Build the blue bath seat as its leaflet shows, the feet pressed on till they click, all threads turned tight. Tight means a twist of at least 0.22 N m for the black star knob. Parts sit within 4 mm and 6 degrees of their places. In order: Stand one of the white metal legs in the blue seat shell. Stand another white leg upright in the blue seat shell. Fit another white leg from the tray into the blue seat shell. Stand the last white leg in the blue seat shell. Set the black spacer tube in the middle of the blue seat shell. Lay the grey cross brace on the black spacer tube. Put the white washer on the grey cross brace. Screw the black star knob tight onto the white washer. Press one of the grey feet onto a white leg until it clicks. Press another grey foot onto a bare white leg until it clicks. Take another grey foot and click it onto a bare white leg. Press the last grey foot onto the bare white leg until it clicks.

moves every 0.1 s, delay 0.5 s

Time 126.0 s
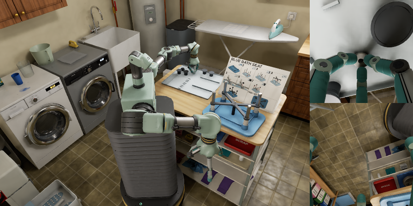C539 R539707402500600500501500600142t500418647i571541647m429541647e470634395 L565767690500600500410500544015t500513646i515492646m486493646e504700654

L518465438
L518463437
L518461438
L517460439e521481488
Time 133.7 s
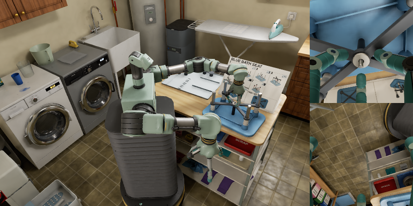C539 R539707401500600500501500600142t500418647i571541647m429541647e469634396 L613742543500600500410500543048t500532647i528484647m473484646e556691586

L477459555500493500500
L475463559500493500500
L474468562500492500500
L473473564500492501500
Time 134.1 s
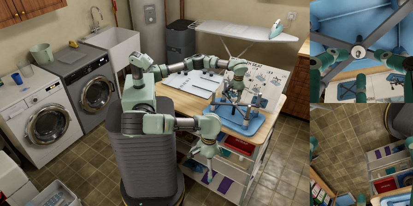C539 R539707401500600500501500600142t500418647i571541647m429541647e469634396 L611731546500600500409500542048t500532647i528484647m473484646e555683590

L472478566500492501500
L472483567500493501500
L471489568500493500500
L471493568500493500500
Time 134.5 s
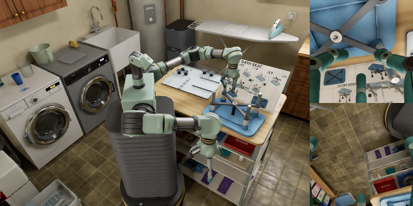C539 R539707402500600500501500600142t500418647i571541647m429541647e469634396 L605720560501600500407501536048t500532647i528484647m473484646e550677602

L471498568500493500500
L471501568500493500500
L471505568500493501500
L471508568500493501500
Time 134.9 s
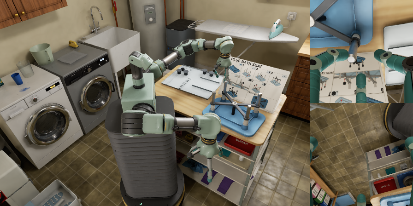C539 R539707402500600500501500600142t500418647i571541647m429541647e469634396 L596712581501600500404501528048t500532647i528484647m473484646e540673619

L471511568500493501500
L472513567500493500500
L472516566501493500500
L472518566501493500500
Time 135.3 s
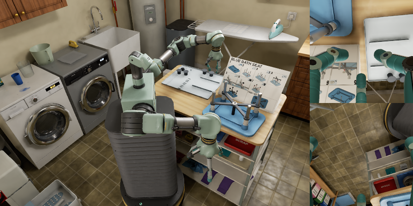C539 R539707402500600500501500600142t500418647i571541647m429541647e469634396 L586711605501600500402501520048t500532647i528484647m473484646e524674638

L472520565501493500500
L472521564500493500500
L473523564500493500500
L473524563500492500500
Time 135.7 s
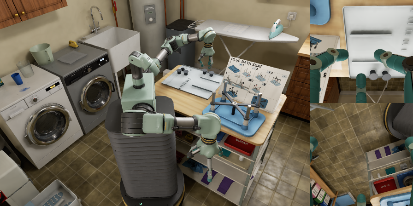C539 R539707402500600500501500600142t500418647i571541647m429541647e469634396 L578715624500600499401500513048t500532647i528484647m473484646e514677646

L473526563501492500500
L473527562501492500500
L473529562501492500500
L474530561500492500500
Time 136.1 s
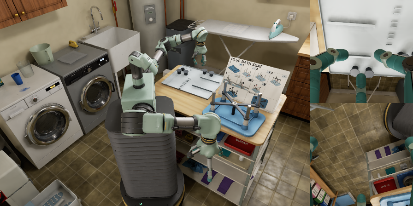C539 R539707402500600500501500600142t500418647i571541647m429541647e469634396 L569721645500600500400500505048t500532647i528484647m473484646e501682654

L474531560500492500500
L474531560500491500500
L474533559501490500500
L475533558501489500500
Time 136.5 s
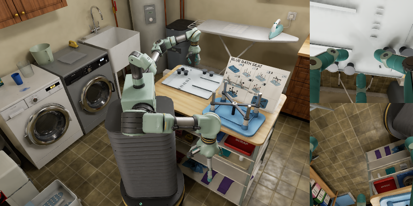C539 R539707402500600500501500600142t500418647i571541647m429541647e469634396 L559731668500600500400500495048t500532647i528484647m473484646e490689659

L477533553501488500500
L479529547501487500500
L484522535501488500500
L489515523501491500500
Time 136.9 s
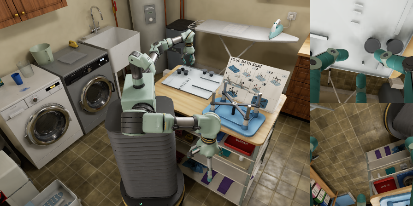C539 R539707402500600500501500600142t500418647i571541647m429541647e469634396 L552740685500600499401500487048t500532647i528484647m473484646e487692660

L494507512
hold
hold
hold
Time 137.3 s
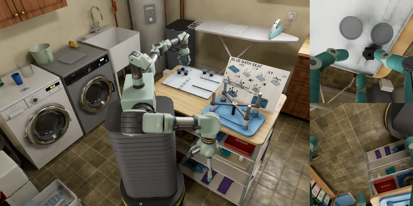C539 R539707402500600500501500600142t500418647i571541647m429541647e470634396 L543752704500600499404500473048t500532647i528484647m473484646e491695659

hold
hold
hold
L499498498
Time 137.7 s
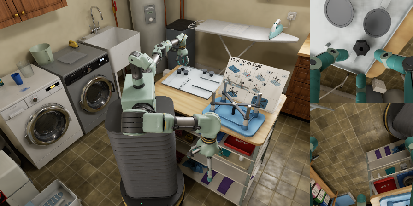C539 R539707402500600500501500600142t500418647i571541647m429541647e470634396 L541755709500600500406500467048t500532647i528484647m473484646e493696658

L500498497
hold
L499498497
L499498498
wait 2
L499507499
L498516499
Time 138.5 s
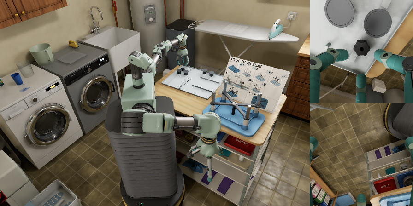C539 R539707402500600500501500600142t500418647i571541647m429541647e470634396 L542755709500600500406500467048t500532647i528484647m473484646e493696658

L498525499
L498528499
L499525499
L499520499
L499511499
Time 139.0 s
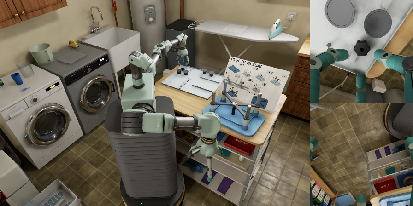C539 R539707402500600500501500600142t500418647i571541647m429541647e470634396 L542756708500600500406500467048t500532647i528484647m473484646e492696658

hold
L499500499
hold
hold
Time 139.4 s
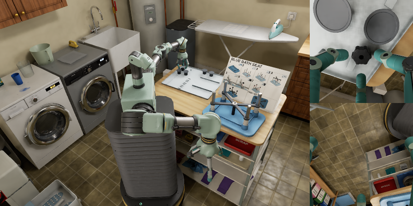C539 R539707402500600500501500600142t500418647i571541647m429541647e470634396 L541765708500600500406500467048t500532647i528484647m473484646e493699658

Lt500491500i493504500m507504500
Lt500487500i490506500m510506500
Lt500487500i490506500m510506500
Lt500494500i491506500m509506500
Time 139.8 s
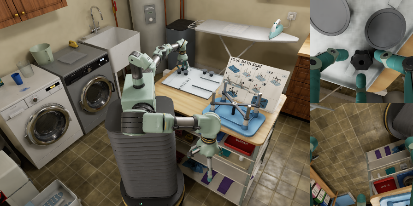C539 R539707402500600500501500600142t500418647i571541647m429541647e470634396 L541768709500600500406500467048t500532647i528484647m473484646e493700658

Lt500500499i500500499m504503500
Lt500494497i494503497m505503497
Lt500489495i489506494m510505494
hold
L499493499m510506495
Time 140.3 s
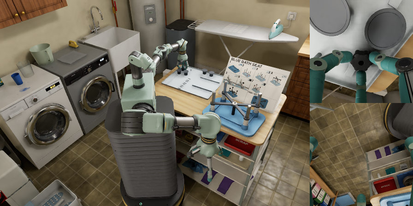C539 R539707402500600500501500600142t500418647i571541647m429541647e470634396 L541768708500600500406500467029t500522648i521488647m481489647e493700658

L499483499t500491497
L500474497500501499500
L502468492i489506495
L506466482500503500500
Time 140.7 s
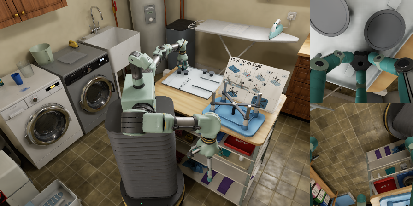C539 R539707402500600500501500600142t500418647i571541647m429541647e470634396 L541768709500600500406500467027t500520647i520489647m482489647e493700658

L511466469500504500500
L516465457500506500500
L519464448500507500500
L521463444500508500500
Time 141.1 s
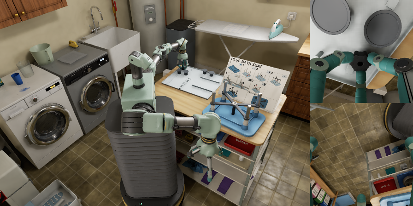C539 R539707402500600500501500600142t500418647i571541647m429541647e470634396 L542764708500600500406500467026t500520647i519489647m482489646e492699658

L522462442500508500500e502489498
L522462442500508500500e509488498
L522462441500508500500m510507495e513487496
L521462442500508500500i489505495e517487495
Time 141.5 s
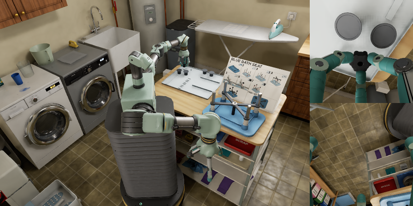C539 R538707402500600500501500600142t500418647i571541647m429541647e470634396 L545754701500600500404500471026t500520647i519489647m482489646e488696660

L522463441500507500500e521486493
L522463441499508500500e524484491
L523465441499507500500e529481488
L522466441499508500500
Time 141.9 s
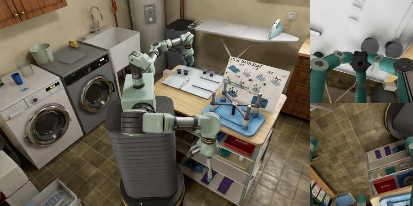C539 R539707402500600500501500600142t500418647i571541647m429541647e470634396 L553743683500600500402500480026t500520647i519489647m482489646e486693660

L523466440500508500500
L523467439500508500500
L523469439500508500500
L523471438500508500500
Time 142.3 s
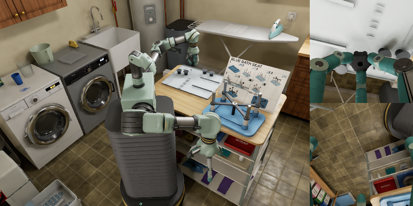C539 R539707402500600500501500600142t500418647i571541647m429541647e470634395 L561730662500600500401500489026t500520647i519488646m482489647e494687657

L523473438500508500500
L524475437500508500500
L524478436499508500500
L525481435499508500500
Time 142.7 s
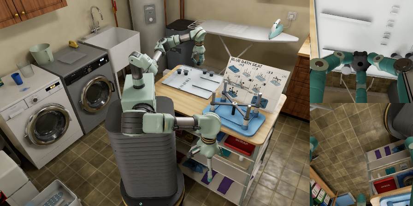C539 R539707402500600500501500600142t500418647i571541647m429541647e469634396 L570720643500600500400500498026t500520647i519488646m482489647e504680652

L525484435499508500500
L525488435500508500500
L525492435500509500500
L525496434500509499500i490506496m511506495
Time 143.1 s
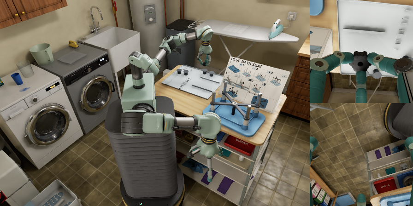C539 R539707402500600500501500600142t500418647i571541647m429541647e469634396 L578711624500600501400500507026t500520647i519488646m482489647e516674644

L525501434499509499500
L525507434499509500500
L525512436500508500500
L524518437500508500500
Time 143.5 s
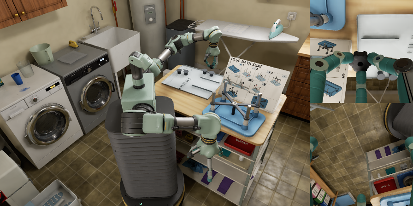C539 R539707402500600500501500600142t500418647i571541647m429541647e469634396 L587707603500600500401500516026t500520647i519488646m482489647e529670631

L523523439500508499500
L522529441499508499500
L522534443499508499500
L520537447499508499500
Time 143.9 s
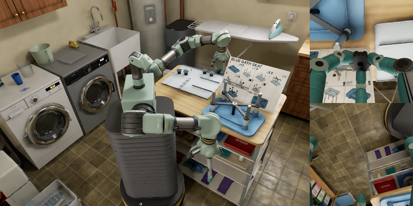C539 R539707402500600500501500600142t500418647i571541647m429541647e469634396 L596707582500600500403500526026t500519647i519488647m482489646e541670616

L519537452500507500500
L515533460500506500500i489506495m511507494
L511526470500505500500
L506517481
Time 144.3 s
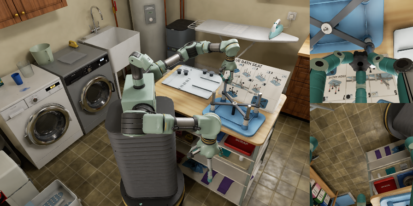C539 R539707401500600500501500600142t500418647i571541647m429541647e469634396 L603714564500600500406499533026t500519647i519488647m482489646e548673604

L503509489
L501505495
hold
hold
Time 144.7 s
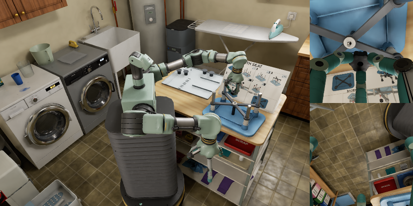C539 R539707401500600500501500600142t500418647i571541647m429541647e469634396 L611726548499600500409499541026t500519647i519488647m482489646e554680589

hold
hold
hold
hold
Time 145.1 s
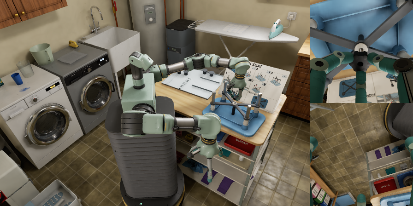C539 R539707402500600500501500600142t500418647i571541647m429541647e469634396 L613731542499600500410499543026t500519647i519488647m482489646e556683583

L498498502
L498499503
hold
L498499503
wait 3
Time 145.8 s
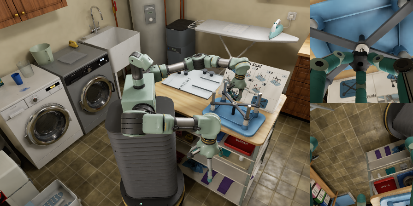C539 R539707401500600500501500600142t500418647i571541647m429541647e469634396 L613731542499600500410500543026t500519647i519488647m482489646e556683583

L497504501500500499500
L497509502500500498500
L497512502
L498511502
L498509501
L499507501
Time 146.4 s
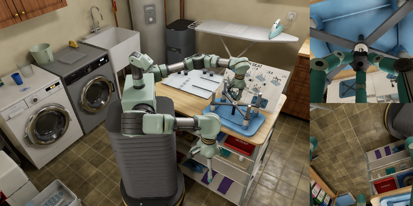C539 R539707401500600500501500600142t500418647i571541647m429541647e469634396 L613731543499600500410500543026t500519647i519488647m482489646e556683583

hold
hold
hold
L498499501t500492497i489505496
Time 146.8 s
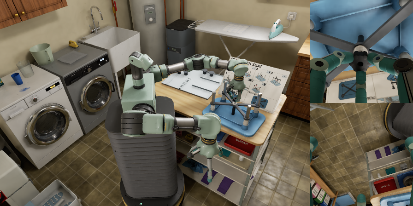C539 R539707402500600500501500600142t500418647i571541647m429541647e469634396 L612735543501600500410501543026t500519647i519488647m482489646e556686586

hold
hold
L498501501
L498503501500503500500
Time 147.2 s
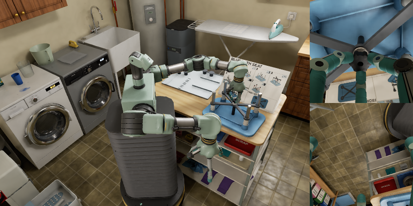C539 R539707401500600500501500600142t500418647i571541647m429541647e469634396 L612737543501600500410501543026t500519647i519488647m482489646e556687586

L498503501500515500500
L498502501500530500500
L498500501500547500500
L498500501500560500500i489508495m514507494
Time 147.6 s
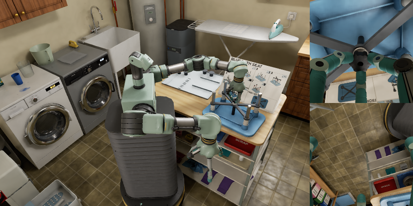C539 R539707402500600500501500600142t500418647i571541647m429541647e469634396 L612737543501600500410501543026t500519647i519488647m482489646e556687586

L498499501500568500500t500491496i489509494m516508493
L498500501500571500500t500490495i488510493m517508492
L498500501500572500500
L498499501500572500500m517507492
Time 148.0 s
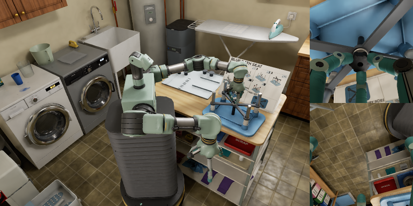C539 R539707401500600500501500600142t500418647i571541647m429541647e469634396 L612738543501600500420501559026t500519647i518487647m481489646e556687586

L497499501500573501500
L497499501500573501500
L497499501500573501500
L497499501500572500500
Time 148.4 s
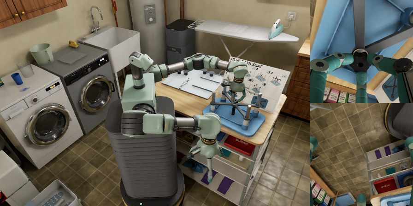C539 R539707402500600500501500600142t500418647i571541647m429541647e469634396 L613738543501600499489501599025t500519646i517488646m481489646e556684586

L497499501500572500500
L497499502500573500500
L498499502500573500500
L498499502500573500500
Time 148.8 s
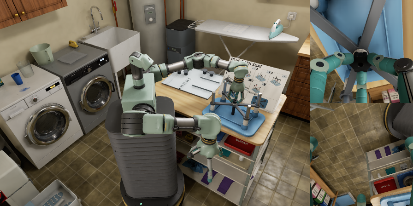C539 R539707401500600500501500600142t500418647i571541647m429541647e469634396 L613738543500600499564501577025t500519646i517488646m481490646e555682585

L498499502500572500500
L498499502500572500500
L498499502500572500500
L498499503500573500500t499489495i488508494m517506492
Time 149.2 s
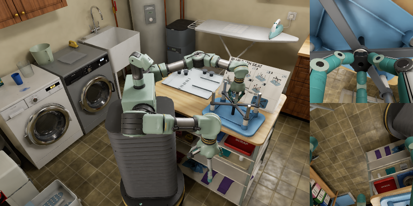C539 R539707401500600500501500600142t500418647i571541647m429541647e469634396 L613738543499600500598501517025t500520647i518489646m481490646e555680585

L498499503500573500500
L499499503500573500500
L499499503500572500500
L499499502500572500500
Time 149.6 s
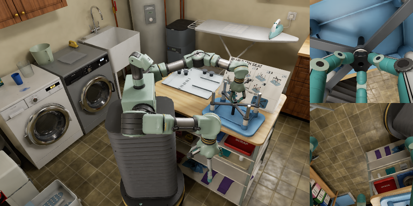C539 R539707401500600500501500600142t500418647i571541647m429541647e469634396 L612738542499600500575501434025t500520647i518489646m482490646e555678583

L499499502500573500500
L499499502500573500500
L499499502500573499500
L499499502500571499500
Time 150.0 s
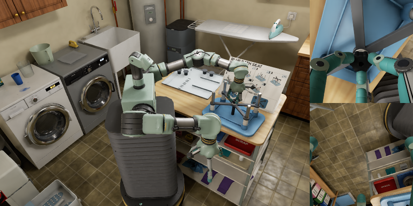C539 R539707401500600500501500600142t500418647i571541647m429541647e469634396 L612738543499600501505501400025t500520647i518489646m482490646e555676583

L499499502500565500500
L500499502500555500500
L500499502500537500500
hold
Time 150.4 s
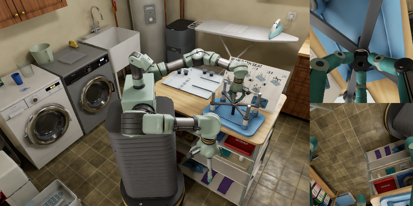C539 R539707402500600500501500600142t500418647i571541647m429541647e469634396 L612738543500600501431501427025t500520646i519489646m482490646e554675583

L499499501
hold
hold
Lt499491497i490505496m512505495
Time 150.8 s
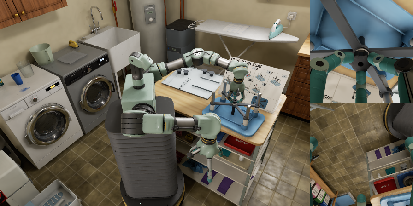C539 R539707402500600500501500600142t500418647i571541647m429541647e469634396 L612738543501600501402501478025t500520646i519490646m482489646e554674583

Lt500497499i496502499m504502498
Lt500501500i501500500m499500500
L499500501t500502500i502499500m498499500
Lt500503500i503498500m498498500
